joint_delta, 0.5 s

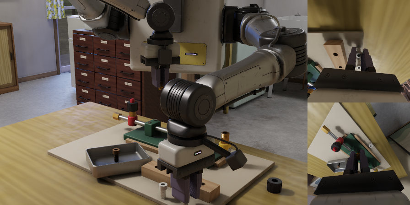R joints 121 12 -110 127 -71 63 -108, 317 9 156, 0 0 -100, -54 84 0, 10. L joints 87 17 -98 53 -87 82 90, 684 145 44, 0 0 -100, 80 -60 0, 16. Torso joints 565. Base. Camera 1335 248 417, -93 -23 -29, -24 97 0

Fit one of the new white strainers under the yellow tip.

R500499500500500500501499 L526536505574505520526498 B500500500
